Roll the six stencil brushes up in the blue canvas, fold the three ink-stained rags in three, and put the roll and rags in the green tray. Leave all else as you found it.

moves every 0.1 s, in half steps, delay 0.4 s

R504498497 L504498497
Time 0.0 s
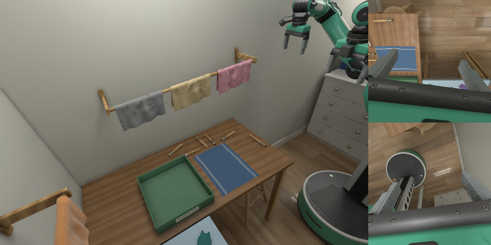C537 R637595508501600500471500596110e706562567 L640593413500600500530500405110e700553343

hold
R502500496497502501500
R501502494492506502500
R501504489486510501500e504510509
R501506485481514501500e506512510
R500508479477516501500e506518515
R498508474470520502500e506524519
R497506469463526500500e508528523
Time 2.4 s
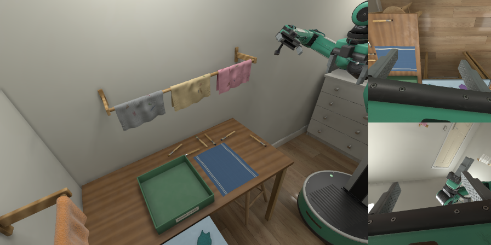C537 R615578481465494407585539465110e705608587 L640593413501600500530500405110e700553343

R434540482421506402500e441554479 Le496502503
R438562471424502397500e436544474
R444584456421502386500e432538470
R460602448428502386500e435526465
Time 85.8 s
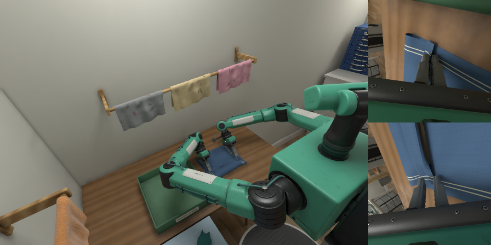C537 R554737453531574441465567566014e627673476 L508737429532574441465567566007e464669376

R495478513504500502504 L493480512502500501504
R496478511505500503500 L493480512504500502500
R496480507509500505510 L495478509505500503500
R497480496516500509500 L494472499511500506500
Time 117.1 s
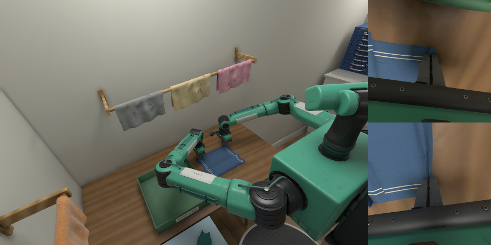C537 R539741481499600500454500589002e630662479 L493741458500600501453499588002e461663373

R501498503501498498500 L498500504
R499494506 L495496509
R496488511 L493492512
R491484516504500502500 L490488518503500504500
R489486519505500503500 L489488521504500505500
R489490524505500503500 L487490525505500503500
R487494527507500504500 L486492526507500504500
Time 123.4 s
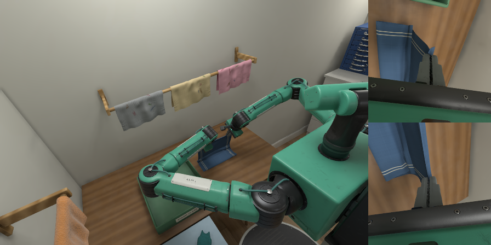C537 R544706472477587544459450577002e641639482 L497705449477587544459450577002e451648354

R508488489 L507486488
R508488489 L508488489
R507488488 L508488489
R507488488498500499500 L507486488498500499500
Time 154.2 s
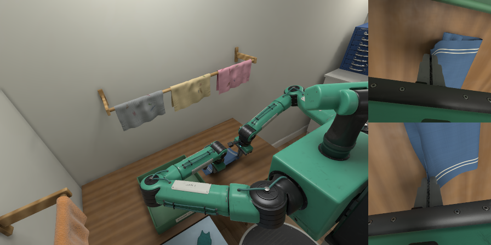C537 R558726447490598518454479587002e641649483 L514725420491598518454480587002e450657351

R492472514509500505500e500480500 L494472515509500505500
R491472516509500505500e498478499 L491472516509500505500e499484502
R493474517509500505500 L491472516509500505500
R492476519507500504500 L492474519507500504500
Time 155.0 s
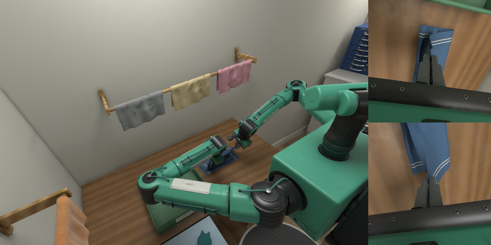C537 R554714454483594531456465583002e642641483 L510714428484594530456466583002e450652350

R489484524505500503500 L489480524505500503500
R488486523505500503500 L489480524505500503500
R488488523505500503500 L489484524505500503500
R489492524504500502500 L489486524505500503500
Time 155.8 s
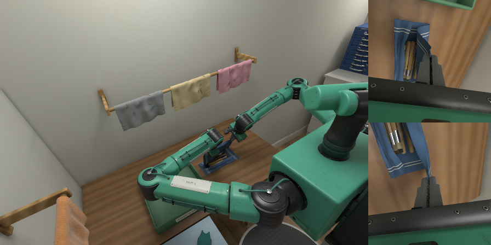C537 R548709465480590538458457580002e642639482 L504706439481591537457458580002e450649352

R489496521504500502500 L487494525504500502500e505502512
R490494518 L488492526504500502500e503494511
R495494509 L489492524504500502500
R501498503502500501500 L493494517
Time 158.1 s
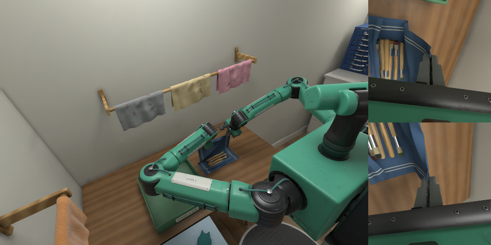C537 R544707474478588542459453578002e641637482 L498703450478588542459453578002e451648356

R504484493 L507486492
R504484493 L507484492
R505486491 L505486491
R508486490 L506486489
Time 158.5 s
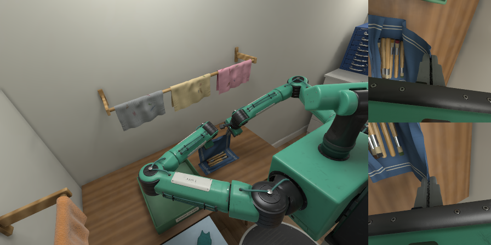C537 R544705473478588542459453578002e641636482 L499701449478588542459453578002e451647356

R508486490 L508486490
R508486490 L508488490
R506488489 L506488489
R507488488 L506488489
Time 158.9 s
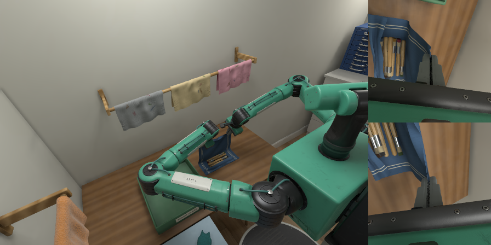C537 R545702472478588542459453578002e642634482 L500698448478588541459453578002e451645355

R508486489 L507488488
R508486490 L508488489
R508488489 L508488490
R508488489 L506488489
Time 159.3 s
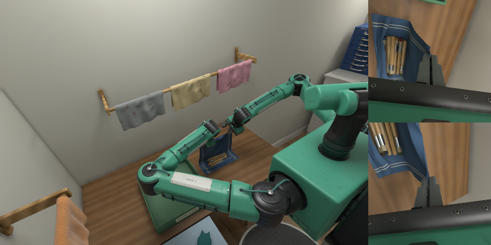C537 R546699470478588542459453578002e642633482 L501696446478588542459453578002e451644354

R506488489 L506488489
R506488489 L507488492
R505490491 L506490494
R505494496 L505494496
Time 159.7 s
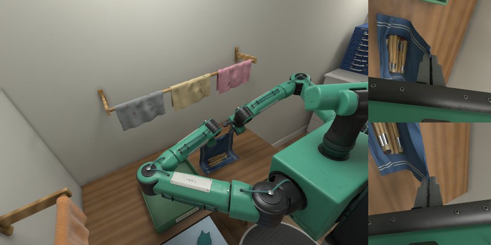C537 R547696467478588542459453578002e643631482 L502693443478588541459453578002e450643353

L502496496
hold
hold
hold
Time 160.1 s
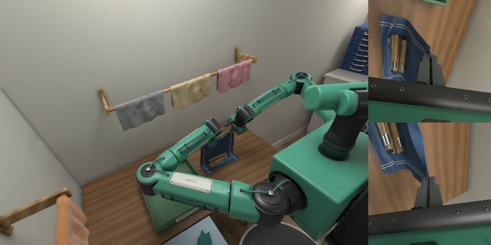C537 R548695466478588542459453578002e643630482 L503692442478588542459453578002e450642353

hold
hold
hold
hold
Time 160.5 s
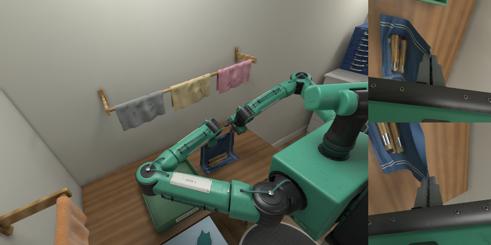C537 R548695466478588542459453578002e643630482 L503691442478588541459453578002e450642353

hold
R502496496 L504498497
R503496495 L505496496
R507494492 L506494494
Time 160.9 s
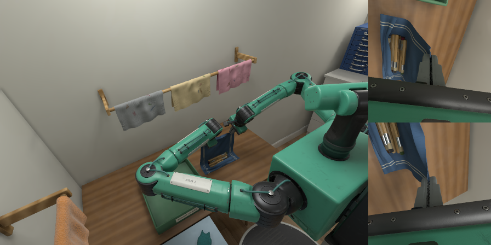C537 R548695466478588542459453578002e643630482 L503691442478588541459453578002e450642353

R508492490499500502500 L504492493
R508492490 L505492491
R506494489 L508492490
R507494488 L508492490
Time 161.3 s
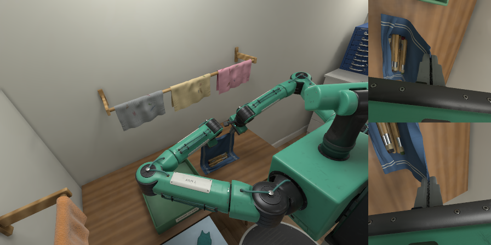C537 R548694465478588542459453578002e643630482 L503691441478588541459453578002e450642353

R507494488 L505492491
R507494492 L505492491
R505494496 L507492492
L506494494
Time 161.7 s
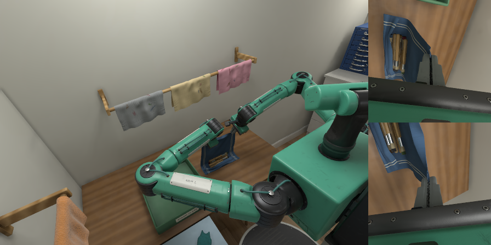C537 R549693463478588541459453578002e644630482 L504690440478588541459453578002e450642352

L505496496
hold
hold
hold
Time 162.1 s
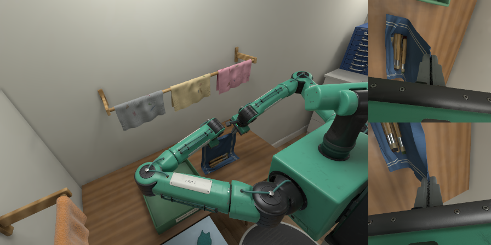C537 R550692462478588541459453578002e644629481 L505689438478588542459453578002e450641352

hold
hold
R502498496 L502496496
R504498493 L503496495
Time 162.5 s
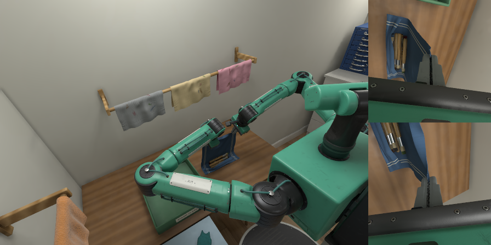C537 R550692462478588541459453578002e644629481 L505688438478588541459453578002e450641351

R507498492 L505496491
R508496490 L508496489
R508496489 L508494489
R508496486501500498500 L507494488e501492498
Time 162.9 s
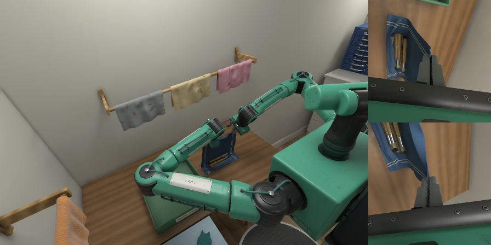C537 R550692461478588541459453578002e644629481 L505688437478588541459453578002e450641351

R508496486 L508494486499500497500
R507496488 L508494486
R508496489 L507494488
R508496489 L508496490
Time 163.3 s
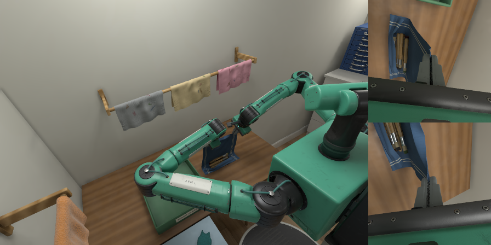C537 R551692459478588541459453578002e644629481 L506688436478588541459453578002e450641351

R507496492 L507496492
R505498496 L506496494
R504498497
hold
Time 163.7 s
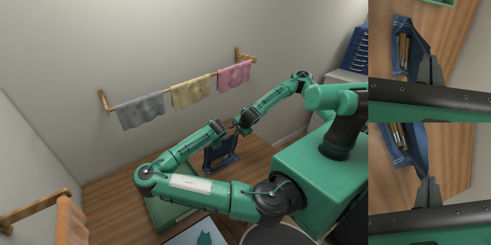C537 R553691457478588541459453578002e643628481 L507687433479589541458454578002e449639349

hold
hold
hold
hold
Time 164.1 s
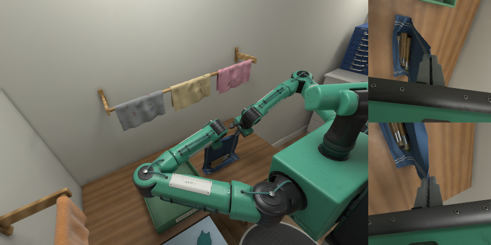C537 R553691456478588541459453578002e643628481 L508686432479589541458454578002e449639349

hold
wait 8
R499498502 L499500502
R496500507 L497500510
R493502517e498500499 L493502517502500501500
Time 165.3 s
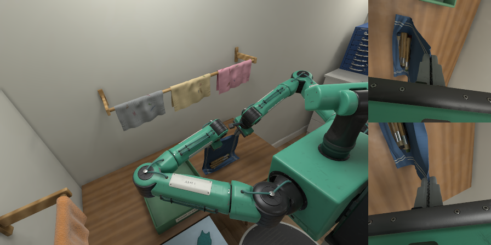C537 R553691456478588541459453578002e643628481 L508686432479589541458454578002e449639349

R489502524e500500500 L489504524
R487500527e502504501 L487504527
R486502529e504506502 L486506529501500503500
R487504527 L486506529
R487506527 L486506529
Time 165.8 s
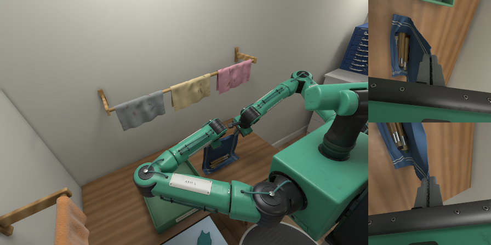C537 R552692459479588541459453578002e643628481 L506687435479588542459453578002e450640350

R486508526 L487508527
R486510526 L486510526
R487510527 L485508528
R487510527 L486508529
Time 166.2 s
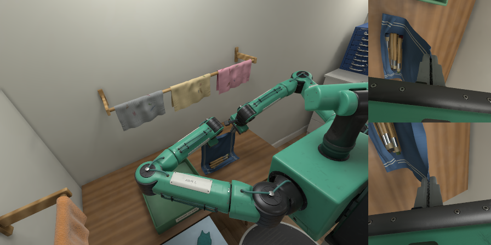C537 R549693465479589541459453578002e643629481 L503689441478588542459453578002e450641352

R487508527 L487510527
R487508527 L487510527e507504517
R487512525 L487510527e507502517
R487514525 L487512527e507504517
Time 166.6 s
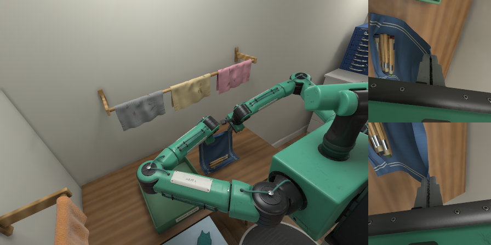C537 R545695472479588541458453578002e642632482 L499691448478588542459453578002e451643356

R488516526 L488516526
R489516524 L489516524
R490518522 L488516523
R489516524 L487516525
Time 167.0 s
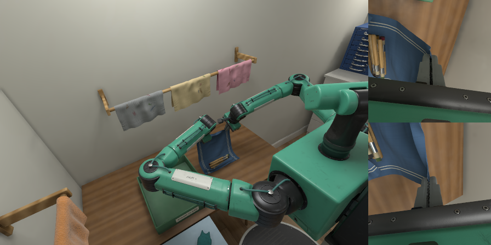C537 R541698478479588541459453578002e641633482 L496694455478588541459453578002e452643359

R487516525 L488518526
R488516523 L489518524
R490518522 L489518524
R490518522 L489516524
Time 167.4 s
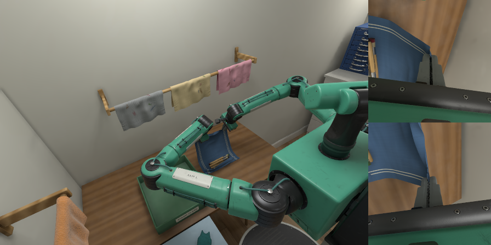C537 R539703484479589541458454578002e639636482 L493698461478588542459453578002e453646361

R491520520 L490518522
R492522519499500502500 L491522520500500500500
R490524518 L489524519498498499500
R490524518498500499500e481514497 L490524518
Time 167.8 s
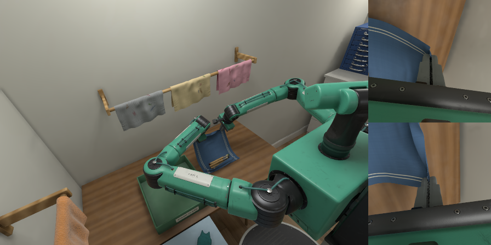C537 R536707489479589541458453578002e637640482 L490703466478588542459453578002e455648364

R492524519e483510498 L492524519e508510518
R492524519 L492524519498500499500
R493522517498500499500 L492524519
R493524517 L493526517
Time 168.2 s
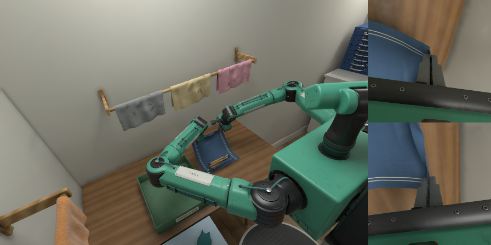C537 R533712493478589541458454578002e636643482 L487708471478589541458454578002e456650367

R491526516496500498500 L493526517498502499500
R492528514496500498500 L491526516
R493528512494500499500 L492526514496500498500
R496528511492500498500 L495528513495500497500
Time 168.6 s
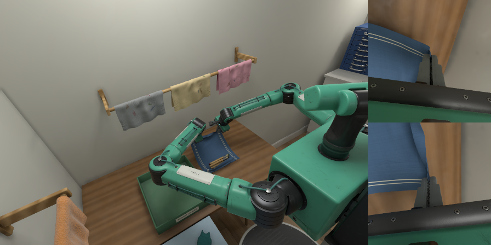C537 R531718497479590539458456579002e633645481 L485714475478589540458455579002e458653370

R496526511495500497500 L495528513495500497500
R496528511495500497500 L494528511495498497500
R495530509491500495500 L496530511495500497500
R495530509488500493500 L496530511493500496500
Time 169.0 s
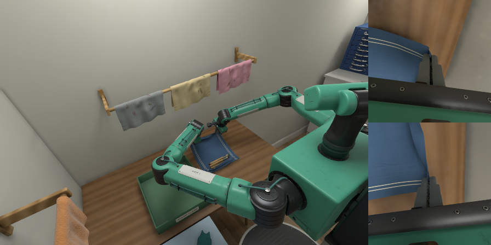C537 R529725501481592535457460581002e630651480 L483721479480591537458458580002e460657374

R499530506486500492500 L494530511491500495500
R498526504486500492500 L497530510489500494500
R499518502488500493500e474514488 L499530506486500492500
R502510501493500496500e481508492 L501528503486500492500
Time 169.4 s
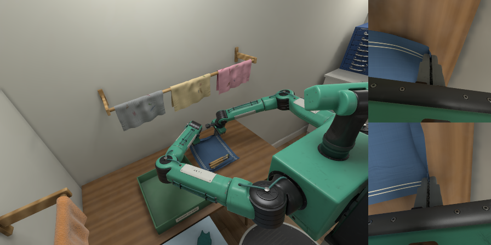C537 R528732504485594529456467583002e625656479 L481729482483593533457463582002e463660378

R502502501496500498500e489506494 L500520500489500496500
Re493506496 L501512498492500498500
L501504498495500497500
hold
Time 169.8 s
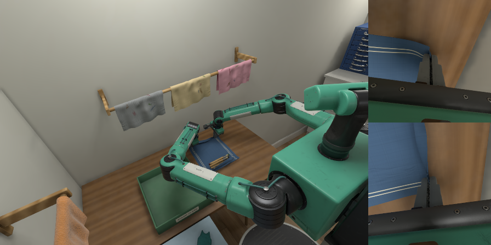C537 R527738505490598520454478586002e621658477 L480736485488596524455473585002e467663383

hold
hold
R501498498498500499510
R503498499498500499507 L500498500498500499510
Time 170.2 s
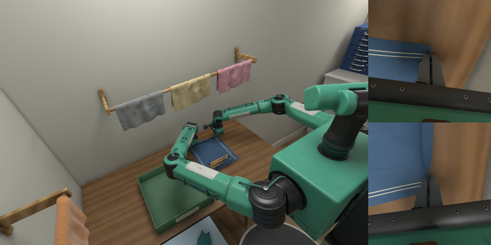C537 R527738505490598519454479586002e621659477 L480738485490598518454479586002e469665385

R503498499496500500500 L500498500496500498507
R501498498494500499505 L501498498495500497500
R502498496495500497500 L501496498495500497506
R503494495493500496509 L501492498495500497510
R504484493489500494500 L503484495490500497500
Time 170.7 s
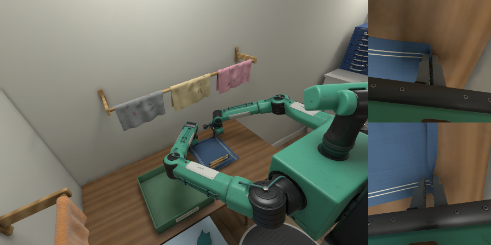C537 R527738505491598518454480587008e621659477 L480738485491598518454480587012e469665385

R505472491488500493500 L504478493487500495500e515488518
R511466483486500492500 L508470486486500492500e511482517
R517466473486500492504 L512464477486500492504
R525474454491500495500 L518470462489500494500
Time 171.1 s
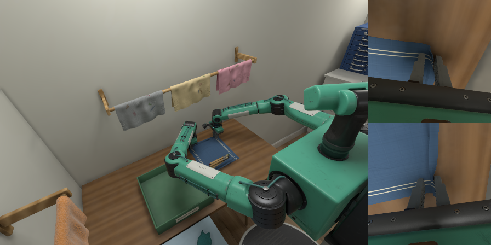C537 R527738505493599513454485588018e619659476 L480738485493599514454484587017e470664386

R534482439495500497500e536490513 L524480447493500496500
R540490426e540490515 L532486433
R543494421498500499504e542488514 L537490424498500499503
R544496419 L538494423
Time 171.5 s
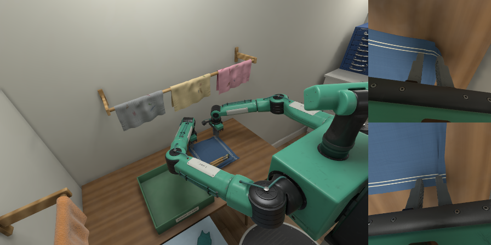C537 R529732501499600502453497588022e619657476 L481732482498600504453496588021e471661388

R544496419 L538494423500500500500
R542496418 L539496421
R541496420500500500504 L539496421500500500504e477498458
R541496424 L538496423e479494459
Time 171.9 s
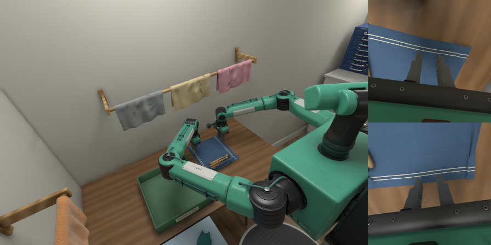C537 R538729484500600500453500588026e631653481 L489729466500600500453500588024e462659376

R537498432 L538496423e481496460
R530504446 L535498428
R520510463498500499500 L530500437
R511510481 L521504452
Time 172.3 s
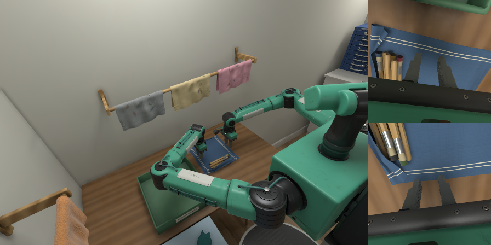C537 R547728466499600501453499588030e638653482 L497728449499600501453499588028e456658365

R506506489 L513508468
R505502496 L508508481
L504506489
hold
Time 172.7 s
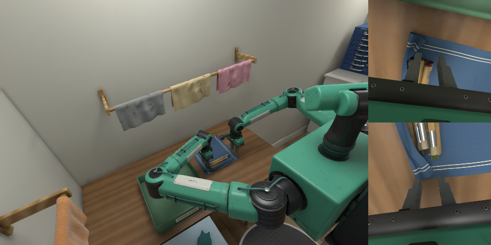C537 R553729456500600500453500588030e640654482 L504728434499600501453499588028e452659357

hold
hold
R500502500 L500500500
R500504500 L500504500500500500503
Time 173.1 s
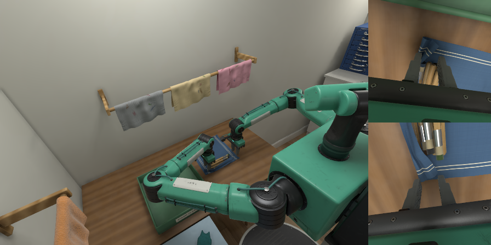C537 R553730455500600500453500588030e640654482 L505730430499600501453499588028e452659356

R497508501 L499508502
R497512501500500500503 L498512504
R499516502 L498514504
R499516502e492504498 L499514502
R500514500 L500514500
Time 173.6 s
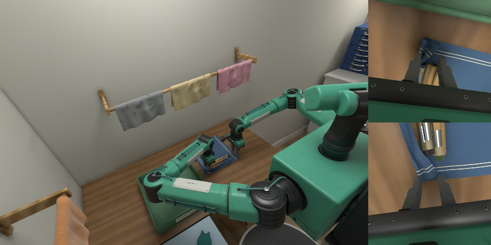C537 R553731456500600500453500588030e640655482 L505731430500600500453500588031e452660356

R500512500 L501514498
R501514498 L503512499
R503512499 L503510499
R503512499 L503510499
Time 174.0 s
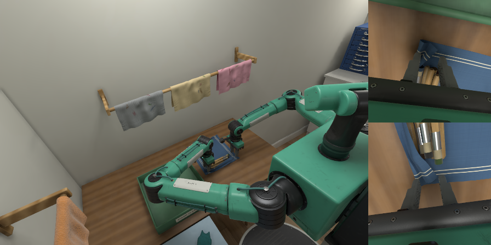C537 R552735456500600500453500588033e639656482 L504734431500600500453500588031e452661356

R501510498 L501510498
R501506498 L501508498
R503504499
L503500499
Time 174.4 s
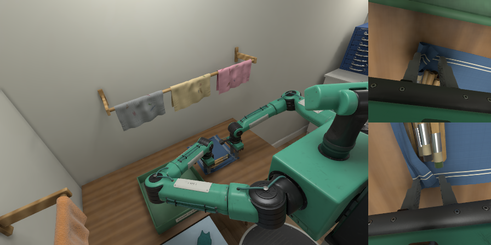C537 R552738456500600500453500588033e638658482 L504738431500600500453499588031e453663356

hold
hold
hold
hold
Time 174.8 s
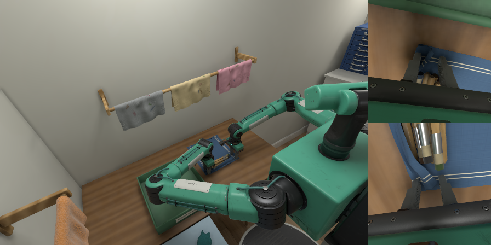C537 R552740456500600500453500588033e638659482 L504739431500600500453499588031e453664356

R500498500500500500493 L500498500500500500493
hold
R501498498500500500493 L503498499500500500493
hold
R503498499500500500493 L503498499500500500493
L501498498
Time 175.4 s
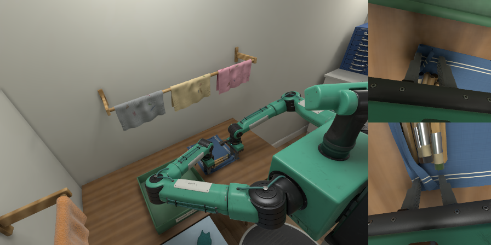C537 R552740456500600500453500588026e638659481 L504739431500600500453500588024e453664356

R503498499502500501496 L501498498500500500496
hold
R501498498500500500497 L503498499500500500497
hold
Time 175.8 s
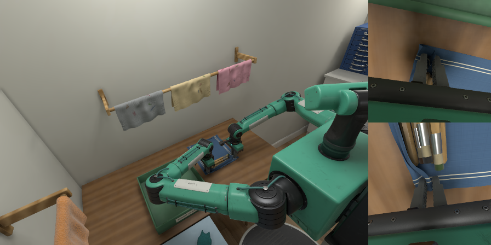C537 R552740456500600500453500588011e638659482 L504739431500600500453500588010e453664356

hold
hold
hold
R503498499500500500504 L501498498500500500504
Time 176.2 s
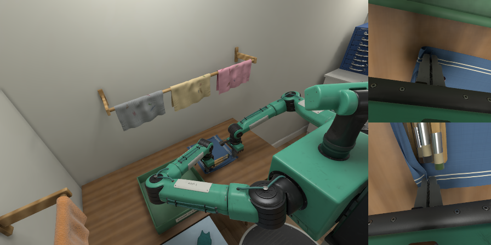C537 R552739456500600500453500588002e638659482 L504739431500600500453500588002e453664356

hold
hold
hold
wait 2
R501496498 L503494499
